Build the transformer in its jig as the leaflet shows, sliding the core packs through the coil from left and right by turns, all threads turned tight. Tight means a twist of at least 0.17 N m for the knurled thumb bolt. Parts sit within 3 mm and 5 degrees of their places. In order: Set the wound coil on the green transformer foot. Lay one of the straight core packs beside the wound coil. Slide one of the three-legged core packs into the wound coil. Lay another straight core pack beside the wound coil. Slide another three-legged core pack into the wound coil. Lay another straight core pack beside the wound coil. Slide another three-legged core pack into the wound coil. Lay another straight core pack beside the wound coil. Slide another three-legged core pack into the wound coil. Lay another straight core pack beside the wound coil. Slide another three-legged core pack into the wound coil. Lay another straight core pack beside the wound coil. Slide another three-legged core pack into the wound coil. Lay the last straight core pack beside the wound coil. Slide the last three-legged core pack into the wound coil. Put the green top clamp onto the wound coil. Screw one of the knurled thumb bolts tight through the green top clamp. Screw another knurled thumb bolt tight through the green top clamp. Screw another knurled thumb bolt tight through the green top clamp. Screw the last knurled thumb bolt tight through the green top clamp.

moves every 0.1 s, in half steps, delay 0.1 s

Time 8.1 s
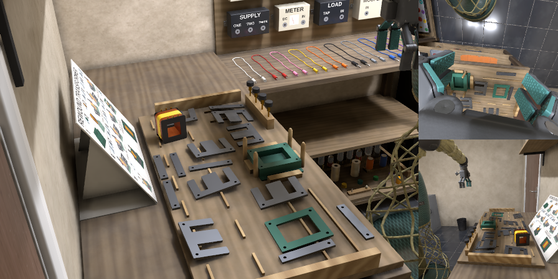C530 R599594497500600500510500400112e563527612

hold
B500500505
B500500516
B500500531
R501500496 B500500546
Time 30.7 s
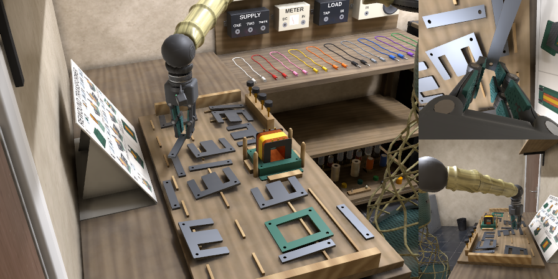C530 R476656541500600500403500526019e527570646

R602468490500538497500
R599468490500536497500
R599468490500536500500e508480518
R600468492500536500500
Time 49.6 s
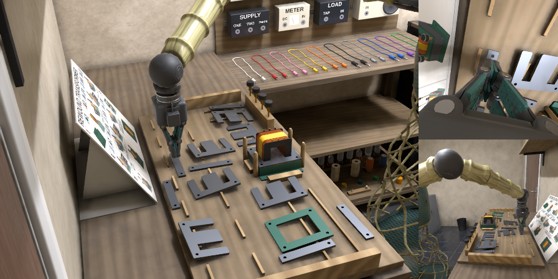C530 R466665529500600500596500528000e527561622

R499526507
R499520504
R500508503
R500506503500502500500
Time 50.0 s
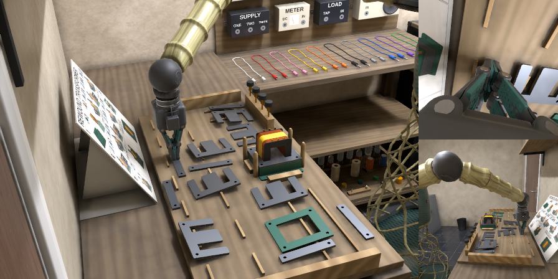C530 R465670533500600500596500528000e526563624

R500506506500508500500
R499506510500512500500
R499506516500516500500
R501506517500518500500
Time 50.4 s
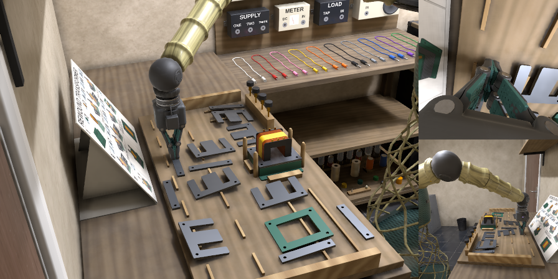C530 R465670534500600500597500524000e526563625

R501506517500518500500
R501506514501516499500
R501506514501516499500
R501506514500514500500
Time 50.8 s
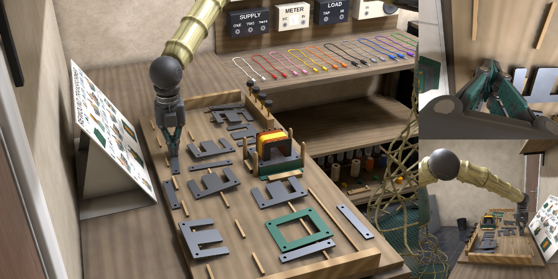C530 R465670537500600500599500511000e526562627

R502506510500508500500
hold
R500506500
hold
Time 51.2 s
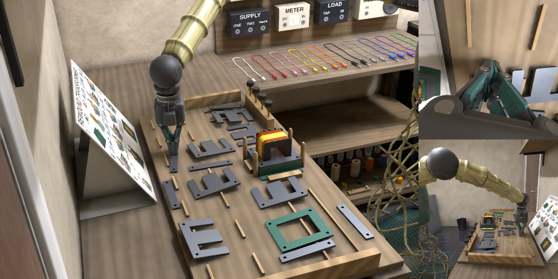C530 R465670539500600500600500505000e527561628

R500502500
R500490500
R501476496501500501524
R503466470
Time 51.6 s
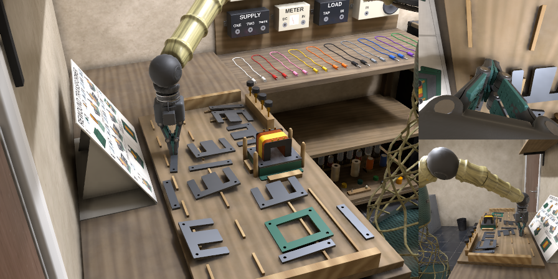C530 R465669539500600500600500504000e527561629

R503470440500500500500
R504488419
R505504412
R504506419
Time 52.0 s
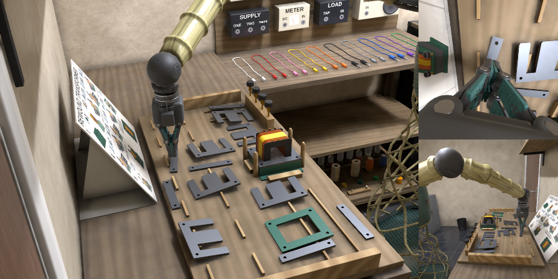C530 R465665523500600501600500504003e527561615

R505504436
R504502452
R503504467
R501502484
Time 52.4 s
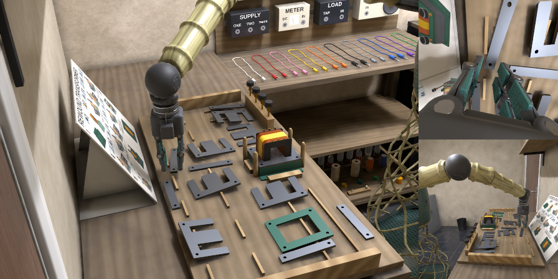C530 R466665513500600501600500504030e528563606

R501500496
hold
hold
R501510499
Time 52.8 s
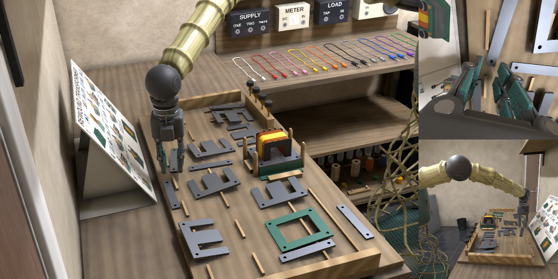C530 R466666511500600500600500504030e528563604

R504522498500498500500
R504524498
R501518499
R500510503
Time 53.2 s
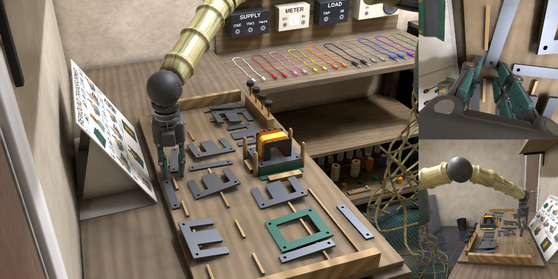C530 R466670511500600500600500505030e527565604

hold
R501500499
R501500496500500500479
hold
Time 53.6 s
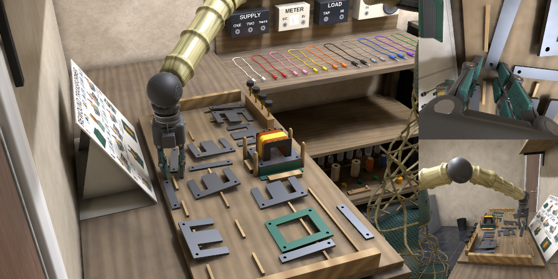C530 R466671511500600500600500505030e527566604

hold
hold
hold
hold
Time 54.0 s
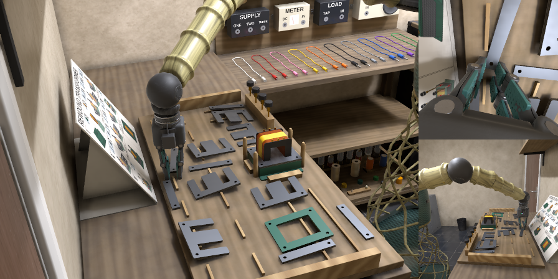C530 R466671511500600500600500505019e527566603

R501478501500498500500
R507458501500492500500
R530436500500474500500
R555430499500456500500
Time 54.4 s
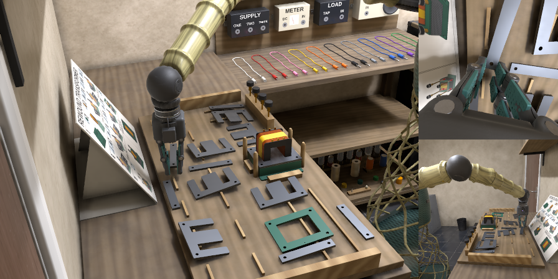C530 R469663511500600500599500515019e528561607

R579440500500448500500
R595458503501446499500e505464545
R603468503501446499500
R603470503501446499500
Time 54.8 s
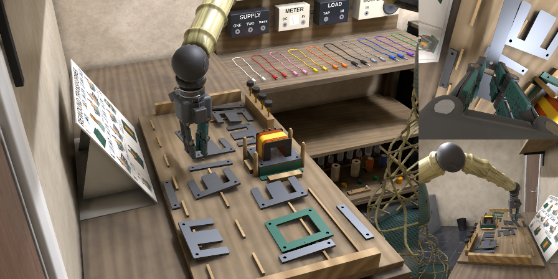C530 R488653512499600500585501552019e529552616

R605468502501446499500
R603468503501444499500
R603470503501444499500
R603470503501446499500
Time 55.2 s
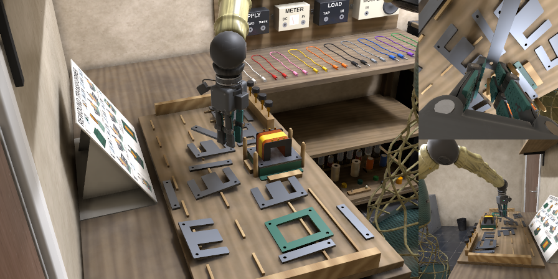C530 R511646512499600499557501582019e531545623

R603470503501446499500
R605470502501446499500
R605470502501446499500e506486508
R605470502501444499500e506488503
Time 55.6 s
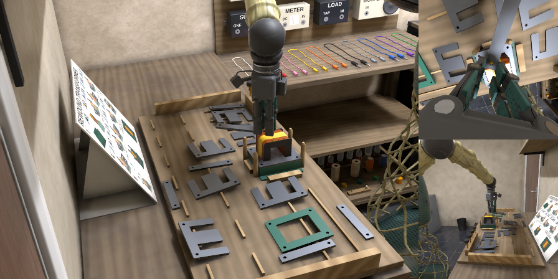C530 R530641513499600499525501597019e532541625

R603480503501444499500e504490498
R596496502501446499500
R567530502501454499500
R534558499501464499500
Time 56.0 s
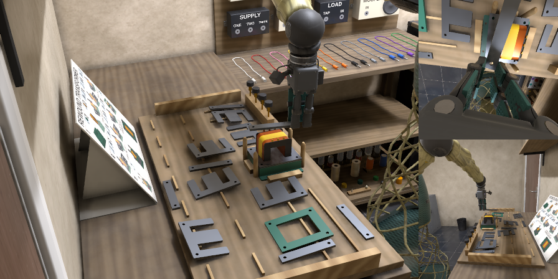C530 R551638514500600500484500599019e533538626

R511558500500480500500
R503538500
R503516500
R503504500500500500500
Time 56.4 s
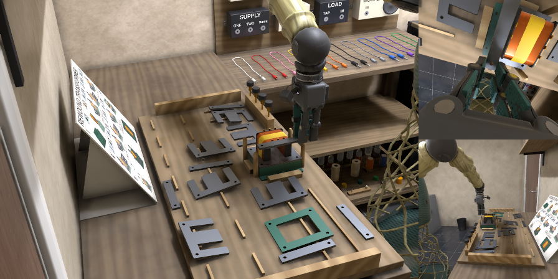C530 R554649514500600500472500596019e532543622

hold
hold
R499506501
R499516504
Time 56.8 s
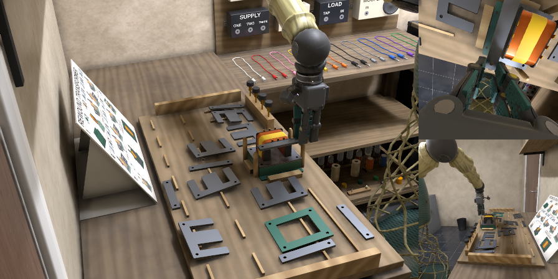C530 R554649514500600500471500596019e531544622

R499522504
R499524501
R500530500
R500536500
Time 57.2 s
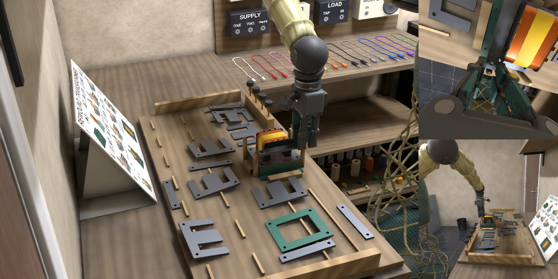C530 R553654515500600500471500596019e531546621

R500532500e494522492
R500524500
R500516503
R500512503
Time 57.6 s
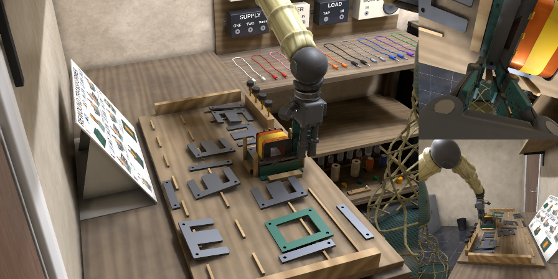C530 R553661515500600500471500596019e530550620

hold
hold
hold
R500500500500500500510
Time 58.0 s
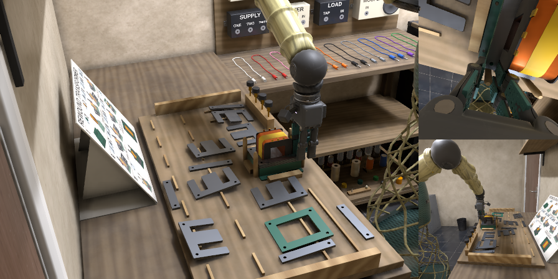C530 R553662515500600500471500596019e529551620

R500500500500500500507
hold
hold
hold
hold
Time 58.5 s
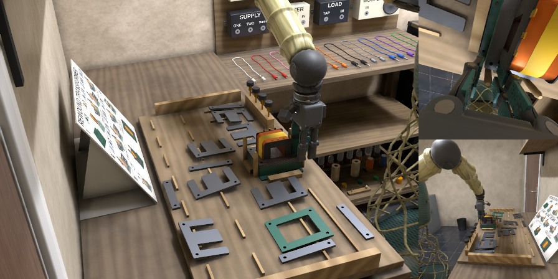C530 R553662515500600500471500596026e529551620

R501482499
R501460499
R501432501
R497414506500500500521
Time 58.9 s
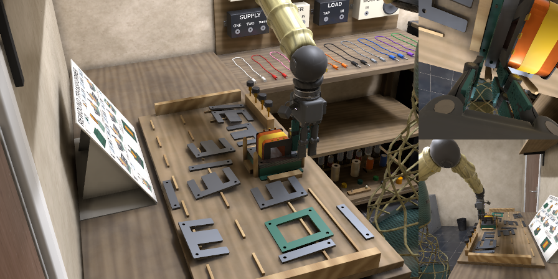C530 R553658515500600500471500596026e530548621

R485410522501500499500
R473424541503500494500e510480566
R458462560502500491500e503506579
R448500574502500491500e499524584
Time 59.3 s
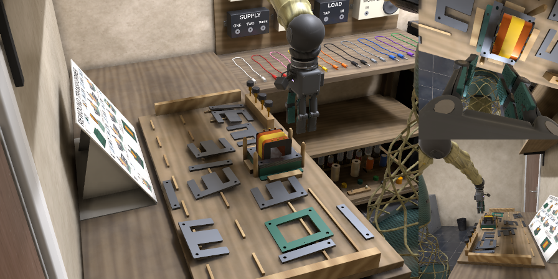C530 R550640520502600500471500596047e533541631

R445526580504500490500e499534581
R446538579504500490500e500538574
R448542577505500491500e501538569
R449540576504500493500
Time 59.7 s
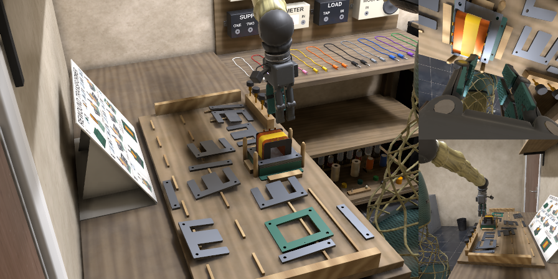C530 R537645538510599502471501596047e533550653

R449542578502502491500
R451542577502502491500
R456542565504500493500
R464540551503498494500
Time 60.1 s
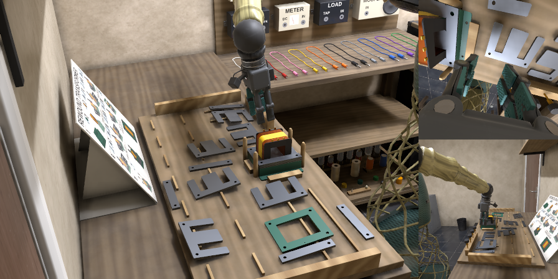C530 R527653553516599504472501596047e534555663

R477532531503500497500
R489524517
R497512506
hold
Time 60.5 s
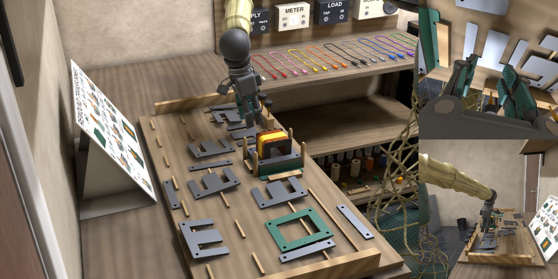C530 R522661562519598505472500596047e535560668

hold
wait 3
R501498496
hold
R501500499
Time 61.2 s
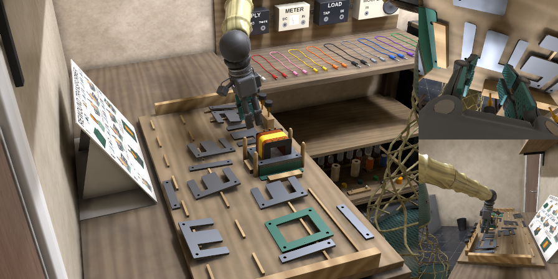C530 R522661562518598505472500596047e534560667

hold
hold
R500512500500498500500
R503526500
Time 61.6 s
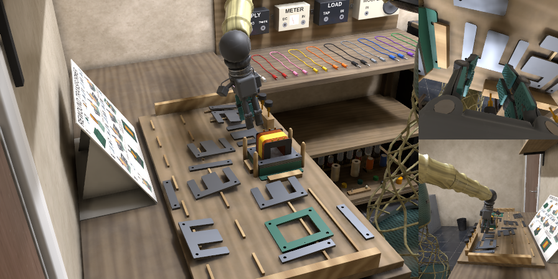C530 R522662562518598506471500596047e534560667

R503532500e494520497
R500530500
R500524500
R503518500
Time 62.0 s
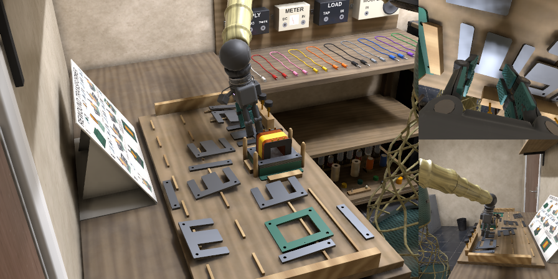C530 R522668562519598506471500596047e533563666

R503510500
hold
hold
R499498499500500500482
hold
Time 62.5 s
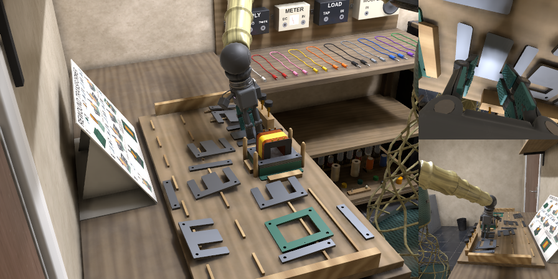C530 R522670562519598506471500596047e533564666

R501500499
hold
hold
hold
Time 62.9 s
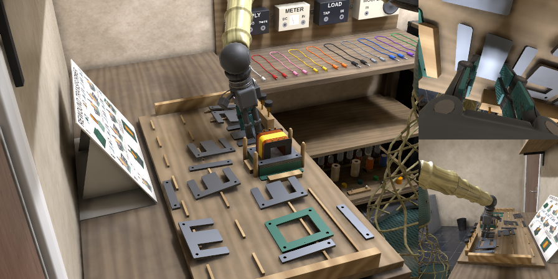C530 R522669562519598506471500596039e533564666

R501486499
R501474499500496500500
R501470499499476501500
R503472497500456503500
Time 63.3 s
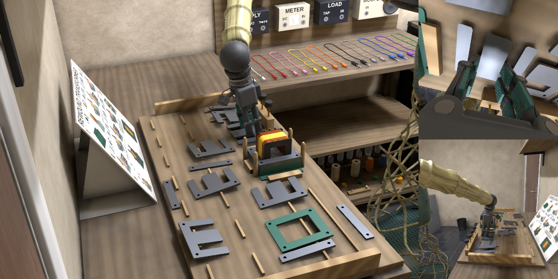C530 R522667562519598506470500595039e533563666

R502474491499444504500
R502480486497440503500
R506486484499440501500
R506490481497440503500
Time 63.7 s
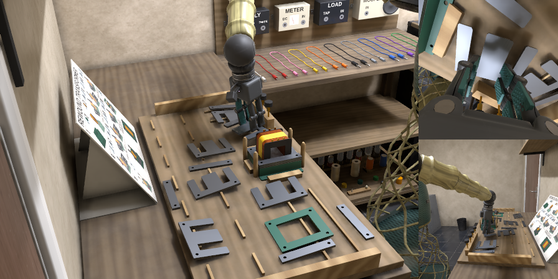C530 R522662560513599511436500577039e533560664

R506494479497440503500e494504480
R506494479497440503500e495502485
R508494480496440502500
R508494477496440502500
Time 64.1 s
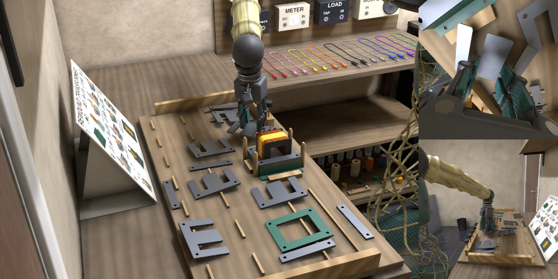C530 R523661556506599513408500540039e532560659

R508494477496442502500
R506494479497442500500
R506494481497444500500
R506496484497450500500
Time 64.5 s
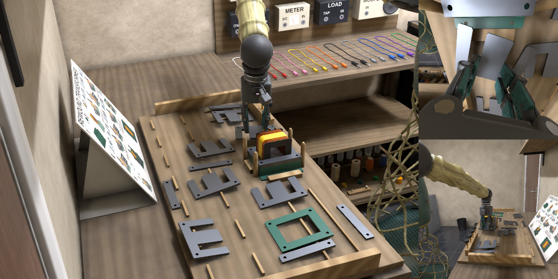C530 R525660551500599512400500495039e531559656

R505496488497470500500
hold
hold
hold
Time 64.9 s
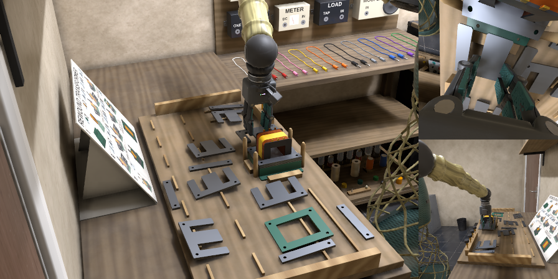C530 R526660549497599510404500472039e531558655

R500496500500500500500
hold
R503498494
R505500486e495508490
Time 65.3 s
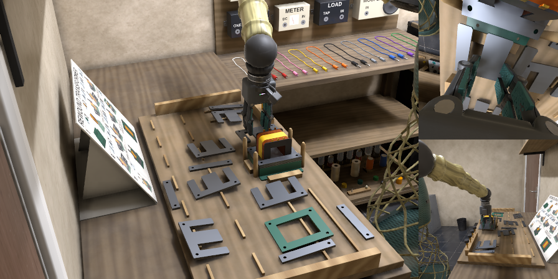C530 R525660549497599510404500472039e531558654

R508500480
R508502480499498499500
R508502480
R508500480
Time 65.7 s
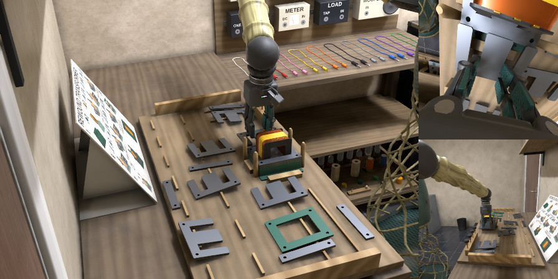C530 R526661545497599510404500471039e530559651

R508498480
R506496481
R506496479500500500500
R509498473
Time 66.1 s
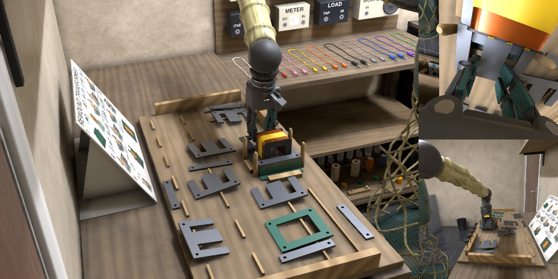C530 R528661541498599510404501471039e529559647

R510498471
R509498476
R508498483
hold
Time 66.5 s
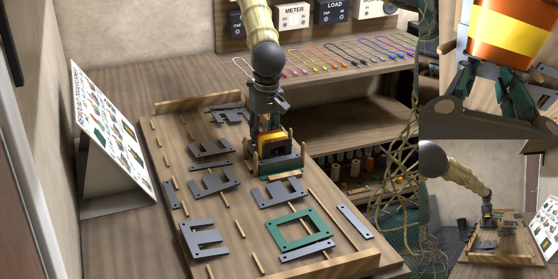C530 R529661536498599510404501471039e528559641

R501498499
hold
hold
hold
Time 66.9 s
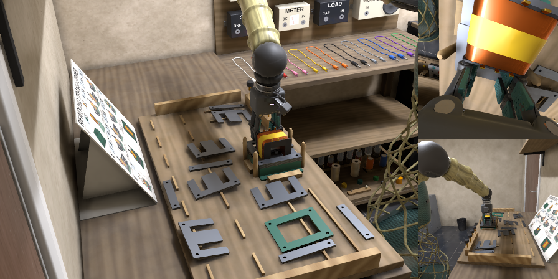C530 R530661535497599510404500471039e528558640

hold
R501500501
hold
hold
R501502501501500499510
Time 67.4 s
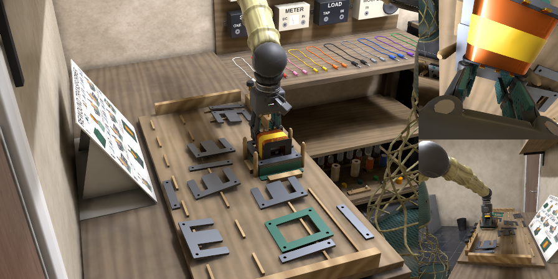C530 R530661535497600510404500471039e528558640

R501502501501500499507
hold
hold
hold
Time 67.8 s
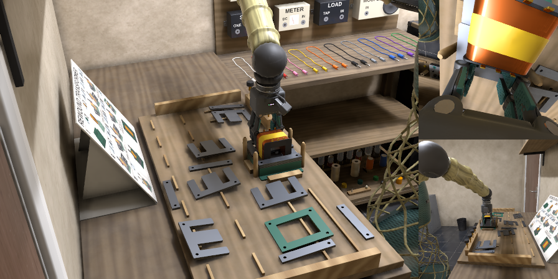C530 R530661535498599510404501471047e528559640

R500492500
R497482503
R494482521494500500500
R490488540489500498500
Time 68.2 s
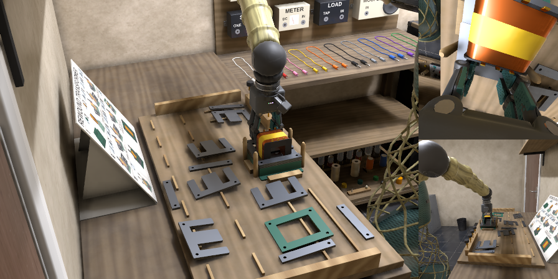C530 R529659536498600510404501471047e529558644

R486498550487500496500
R485510549487500496500
R491528530
R499540510e498526511
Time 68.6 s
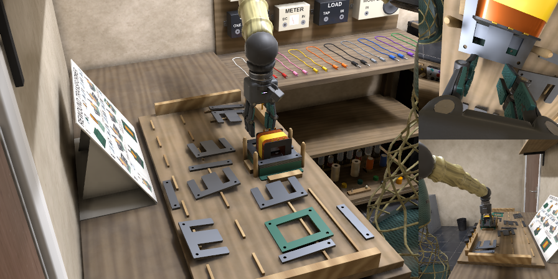C530 R527659545500600501404500471046e531560657

R503528494
R502510489500500500500
R506498479
R512498470
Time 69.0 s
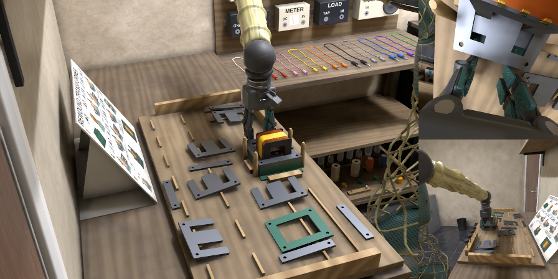C530 R527665545500600500404500471047e530564657

R510500468
R509500473
R506500481
R504500487
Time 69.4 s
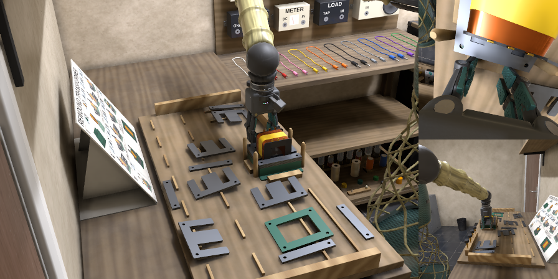C530 R528665539500600500404501471046e529563651

R502500491
hold
hold
R499482507500496500500
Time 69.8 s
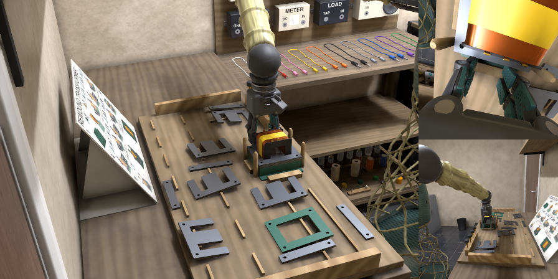C530 R529665538500600500404500471047e529563649

R495462512500488500500
R487434505500470500500
R476418494500450500483
R448430477500438500500e501488496
